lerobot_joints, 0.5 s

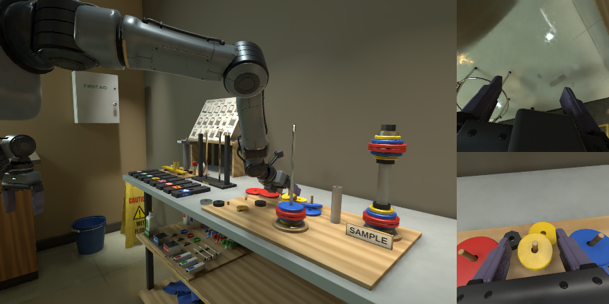R joints 80 70 -125 76 -10 -39 -54, 554 -694 57, 58 -60 -55, -65 -75 13, 70. L joints -21 7 -18 132 -1 -109 20, 278 160 22, 0 0 -100, 0 -100 0, 94. Torso joints 483. Base. Camera -391 -611 309, 98 15 -12, 16 -99 1
{"right_j1.pos": 80.5, "right_j2.pos": 69.9, "right_j3.pos": -124.7, "right_j4.pos": 76.4, "right_j5.pos": -10.1, "right_j6.pos": -39.0, "right_j7.pos": -54.3, "right_grip.pos": 74, "left_j1.pos": -21.0, "left_j2.pos": 7.0, "left_j3.pos": -18.3, "left_j4.pos": 131.5, "left_j5.pos": -0.8, "left_j6.pos": -109.5, "left_j7.pos": 20.3, "left_grip.pos": 100, "t1.pos": 483.1, "forward.pos": 0.0, "left.pos": 0.0, "turn_left.pos": 0.0}

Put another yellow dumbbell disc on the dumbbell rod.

{"right_j1.pos": 79.2, "right_j2.pos": 68.8, "right_j3.pos": -124.9, "right_j4.pos": 74.8, "right_j5.pos": -9.3, "right_j6.pos": -38.6, "right_j7.pos": -53.7, "right_grip.pos": 32, "left_j1.pos": -21.0, "left_j2.pos": 7.0, "left_j3.pos": -18.2, "left_j4.pos": 131.5, "left_j5.pos": -0.8, "left_j6.pos": -109.5, "left_j7.pos": 20.2, "left_grip.pos": 100, "t1.pos": 483.1, "forward.pos": -0.1, "left.pos": -0.1, "turn_left.pos": 0.0}
